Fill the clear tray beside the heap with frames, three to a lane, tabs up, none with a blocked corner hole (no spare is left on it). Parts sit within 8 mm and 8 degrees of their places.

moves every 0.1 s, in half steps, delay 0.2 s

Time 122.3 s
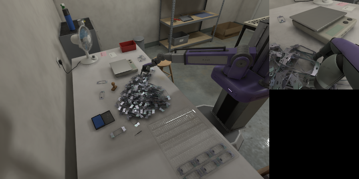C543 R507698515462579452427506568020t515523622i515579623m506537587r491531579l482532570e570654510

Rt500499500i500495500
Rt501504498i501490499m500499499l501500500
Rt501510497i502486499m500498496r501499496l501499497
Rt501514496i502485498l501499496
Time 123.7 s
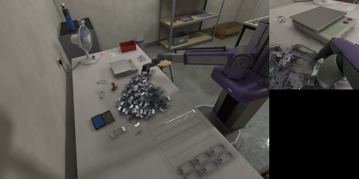C543 R507698515462579452427506568013t515524622i515572623m507532575r492528568l484531558e570654510

R502410502m500500497r500500497
R502404502
R502422502
R500454500
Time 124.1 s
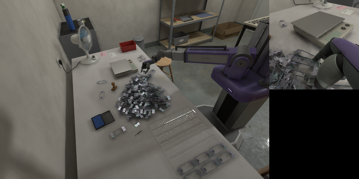C543 R508686516462579453427506569013t515524622i515572623m507532571r492528566l484531557e570642510

R500478500498500502500
hold
hold
hold
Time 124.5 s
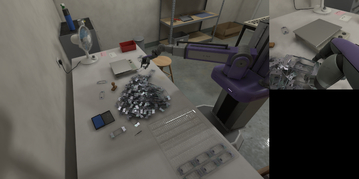C543 R508678516462579452427507569013t515524622i515572623m507532570r492528565l483531557e571637510

R488492487508496500500t500512497i502488498m500501499r500501498
R471482471517490497500t500510498i502489499
R444466445530480494500t500509498i501491499m500501500
R426456425539474492500t501508498m500500502l500500502
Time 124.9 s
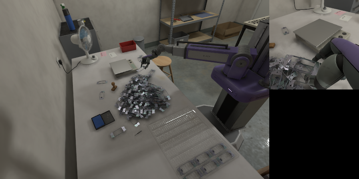C543 R506677515463580453426505568014t515524622i515572623m507532570r492528565l483531557e568636508

R415452407547470491500t501507498i501492499m500500503r499501500l500500503
R414452396551470492500i501492499m500500504r499501501
R417458389553470493500m500500504l501500504
R419466381553470493500t500507499r500500501
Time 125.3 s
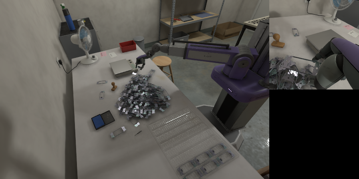C543 R495671503473591468417495556014t515523622i515572623m507533571r492529565l483531558e556628497

R426474378550470494500i500493499m500501503r500500501l501500503
R432480375548470494500t501506499l500501503
R439488371548472494500
R444494366550472496500
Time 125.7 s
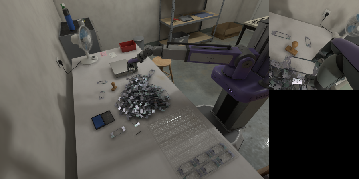C543 R477664479483598500407483532015t514523622i515572623m507533576r492530569l483530561e536621467

R453500365548474496500
R459504365547474498500m500500501r499500500l501500502
R466510362546474497500t500507499
R472516361545474499500
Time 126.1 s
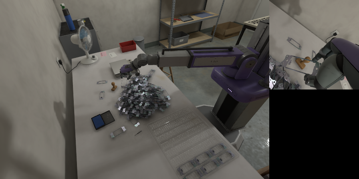C543 R467663455484594530402481508015t515522622i514572623m507533577r492530569l482531562e527622440

R478518361543476501500m500500501
R484522362540476502500
R490524361540476502500
R497526360540476502500
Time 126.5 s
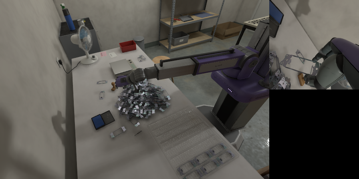C543 R461666429478582553403482486015t515522622i514572623m507533578r491530570l482531563e523629412

R503530362540476504500
R508530365538476504500
R512534364536476505500
R518534365534478505500
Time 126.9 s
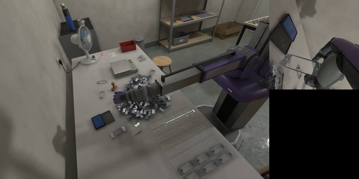C543 R459671402467564569407487467015t515522622i514572623m507533578r491530570l482531563e525639387

R524536368533478507500
R529534371533478507500
R533536374531478509500
R535536383527480508500
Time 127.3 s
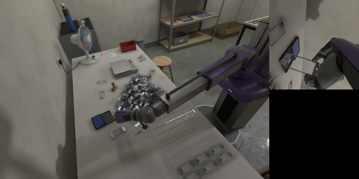C543 R462677376454545576413494451015t515522622i514572623m507533578r491530570l482531563e531651364

R538536400519484506500
R537532420508488500500
R534524444490494490500
R529516459472498478500
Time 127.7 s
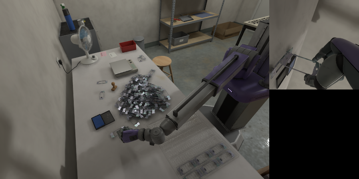C543 R468684354443530576420499440015t515522622i514572623m507533578r491530570l482531563e539661348

R524510472456500466500
R521506478446500458500
R518508481440500453500
R516506483439500452500
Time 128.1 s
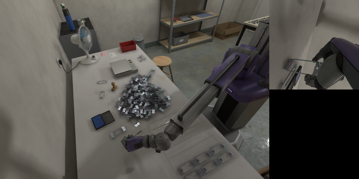C543 R474688346448553567421500439015t514522622i514572623m507533578r491530570l482531563e539653347

R513512484439500452500
R511512488439500452500
R510518490439500452500
R508520493439500452500
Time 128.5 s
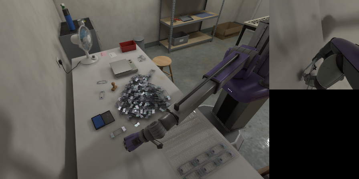C543 R478692341470587540421500439015t515522622i514572623m507533578r491530570l482531563e532644357

R507522495439500452500
R504520499440500455500
R502502502449500463500
R496480507461500471500
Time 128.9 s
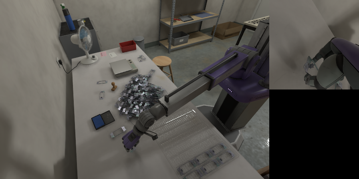C543 R480697338495600507421501439015t514522622i514572623m507533578r491530570l482531563e524644367

R494452511477500483500
R491434512
R494436511
R496454509
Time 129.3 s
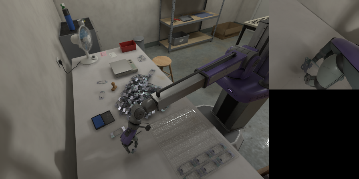C543 R480693337516597480421500439015t514522622i514572623m507533578r491530570l482531563e515642379

R499476506
R499488504
hold
hold
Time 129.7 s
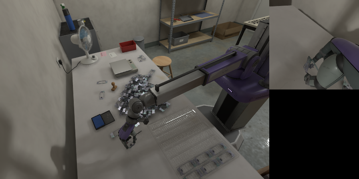C543 R479685338516597480421500439015t515522622i514572623m507533578r491530570l482531563e514637380

hold
hold
hold
R503496505
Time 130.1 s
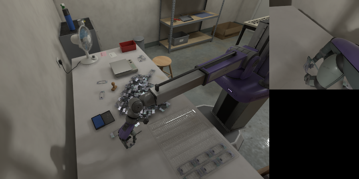C543 R479685338516597480421500439015t515522622i514572623m507533578r491530570l482531563e514636380

hold
hold
hold
R519492496502490502500
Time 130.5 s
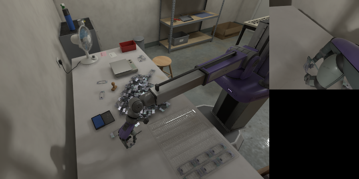C543 R479685339516597480421500439015t515522622i514572623m507533578r491530570l482531563e514636380

R542486486505478507500
R579478476507460514500
R607476467508446520500
R630478464509434524500
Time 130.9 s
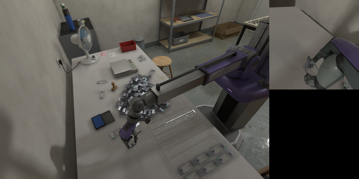C543 R484684337515597483427499432015t515522622i514572623m507533578r491530570l482531563e519634378

R640484466509428526500
R643496471509426524500
R644506477507426524500
R645518481506426522500
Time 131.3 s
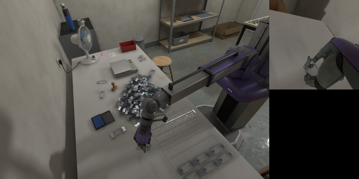C543 R508681331503600493462495408015t515522622i514572623m507533578r491530570l482531563e537632374

R643526489502428519500
R636536494501430516500
R627540500501436515500
R598534502500450510500
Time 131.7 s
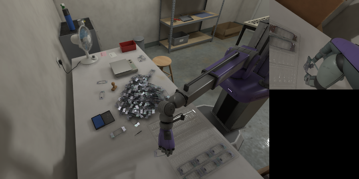C543 R535685327491599495510496401015t515522622i514572623m507533578r491530570l482531563e555635371

R569524502499466506500
R534512503500482502500
R514504503
hold
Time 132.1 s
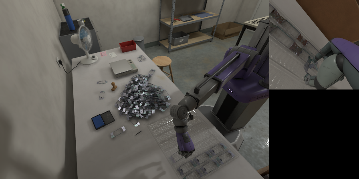C543 R552691327485599492539498408015t515522622i514572623m507533578r491530570l482531563e565640371

hold
R500508500498500502500
R500518500
R502530500499500504500
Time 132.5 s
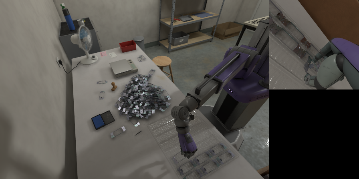C543 R552691327486599492541498409015t515522622i514572623m507533578r491530570l482531563e565640371

R502532500499500504500
R504528501
R504516501
hold
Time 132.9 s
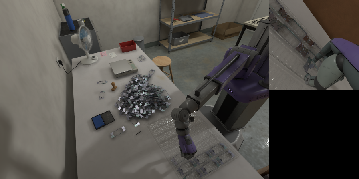C543 R552697326483598491541498409015t515522622i514572623m507533578r491530570l482531563e566645371

R502500502
hold
hold
Rt501504499i501497500r500500499
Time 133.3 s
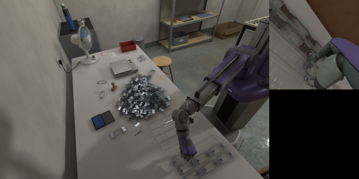C543 R553699326483598491541498409015t515522622i514572623m507533578r491530570l482531563e566646371

R500496502t499500500i500501500r500500499l500500499
Rt500499500r499500500l499500500
R500494502r499500500l500500501
Rt500499500i500501500r500500501l501500501
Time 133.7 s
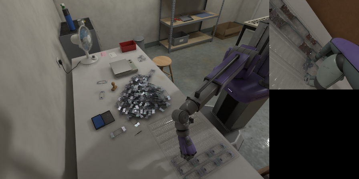C543 R553699326483598491541498409016t514522623i515573623m507533578r491530570l482531562e566646371

R502492502t500498500r501500500l501500500
R502484502t500495500i500504500
R500474502500502500500m500500501r500500501l500500501
R496462509503508496500t500498500m500501503r500501503l500500504
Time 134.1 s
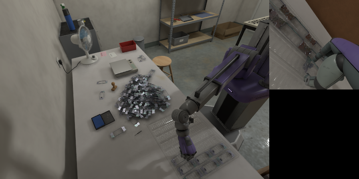C543 R553698326483598491541498409019t514520623i515574623m507533578r492530571l482531563e566645371

R490456518506518489500m499502507r500500504l501500505
R480460537512534480500r500501504
R471470549518550471500r500501503l501501502
R466480562522564466500m500501503r500501503l500501502
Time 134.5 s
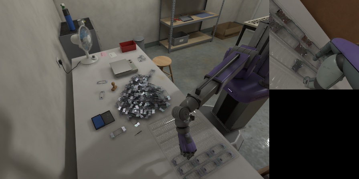C543 R552691329487599495534499406024t514517623i515577623m507534583r492530574l482530566e564639372

R464484564522568466500m500501502l500501502
R464486566522572466500l500501502
R464488564523572466500l500501502
R464488564521574468500l500501502
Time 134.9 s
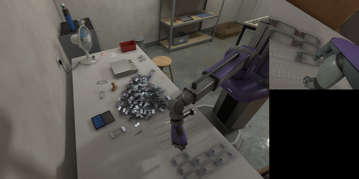C543 R547688339507599507499507400024t514517623i515578623m506536586r492531578l482531568e560635377

R464488562520574472500
R462488564520576474500
R462490562519576475500
R462490564517576477500
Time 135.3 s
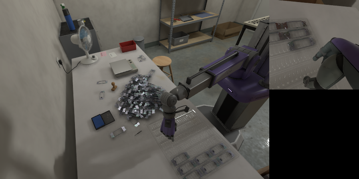C543 R540685353536593510452528417025t514517623i515578623m506536586r492531578l482532570e553631386

R462490564517578479500
R462488566516578481500
R460488565516580481500
R459488567515580485500
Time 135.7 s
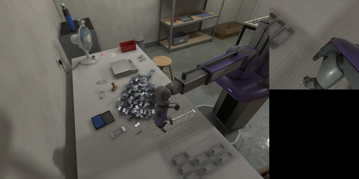C543 R533684364552585497424545454025t514517623i515578623m506536586r492531578l482532570e549629394

R459488567515580487500
R460488571515580489500
R460488571514580491500
R460488573514580493500
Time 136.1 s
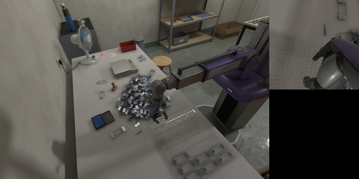C543 R525681376554581476417556503025t514517623i515578623m506536586r492531578l482532570e544626402

R462488576515582495500
R463488580515580497500
R464486582515580499500
R466486585514582501500
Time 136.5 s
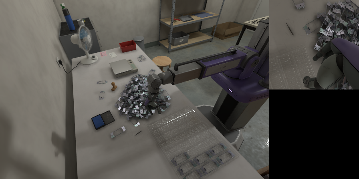C543 R517680389540581457435558549025t514517623i515578623m506536586r492531578l482532570e541624409

R470486586514582503500
R471488588513582505500
R475488591515580505500
R478488594515580507500
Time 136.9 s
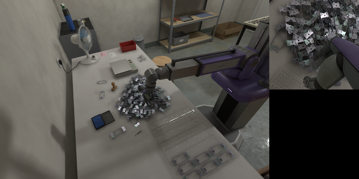C543 R509677405513586450471552581025t514517623i515578623m506536586r492531578l482532570e538622417

R482488596516580510500
R486488593516578510500
R488490585514572509500
R492492568512556509500
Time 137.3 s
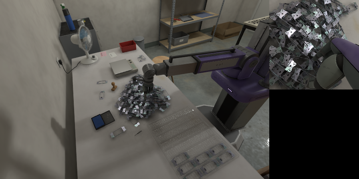C543 R504676424484590459515543589025t514517623i515578623m506536586r492531578l482532570e536620425

R496494546509538506500
R499496524505520503500
hold
hold
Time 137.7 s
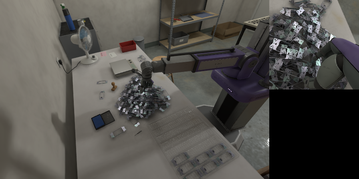C543 R502674436468591474543538582025t514517623i515578623m506536586r492531578l482532570e534620429

R502498500
hold
R491500506503496496500
R472506515506488491500
R443516529510476480500
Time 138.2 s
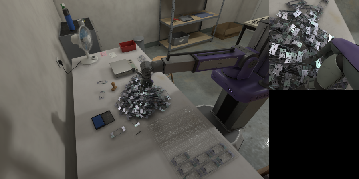C543 R502674437467591475544538581025t514517623i515578623m506536586r492531578l482532570e533620429

R412526547515462466500
R397534554518456461500
R401540555516458461500
R427542538512470472500
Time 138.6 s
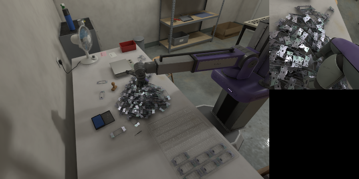C543 R490678443487597478534525591025t514517623i515578623m506536586r492531578l482532570e512625432

R457542522508484483500
R480536508
R492528500502498500500
R496516499
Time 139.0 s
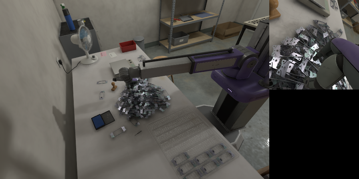C543 R478687450508599485520514597025t514517623i515578623m506536586r492531578l482532570e497633433

hold
hold
hold
Rt500502499i500498500
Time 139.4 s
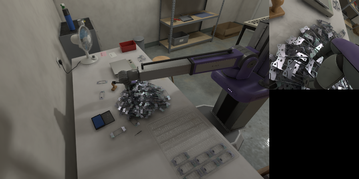C543 R477690450507599485520513597025t514517623i515578623m506536586r492531578l482532570e497635433

R502500502t500506499i500495500
Rt500509500i500491500
Rt500504500i500494500
Rt501504499i501495499m500500499r500500498l500500499
Rt501509497i501491498m500498496r500499496l501499497
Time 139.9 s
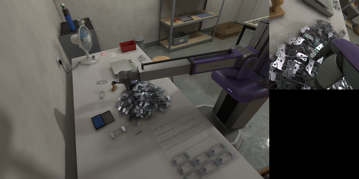C543 R477690450507599485520513597017t514522622i515573623m506536586r492531578l482532570e497636433

Rt502512497i502489498l501499496
Rt501511497m500498496r500499496l502499496
Rm500498496r500499496l502500496
Rm500498496r500499496l501500496
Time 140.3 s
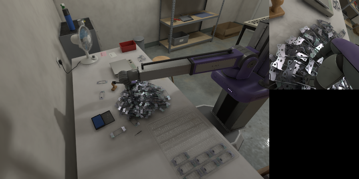C543 R477690450507599485520513597015t515523622i516571623m506534583r492530575l483531566e497636433

Rm500499496r500499496l501499496
Rt501510498m500499496r500499496l500499496
R504492501m500499496r500499496l500500496
R505480503m500499496r500499496
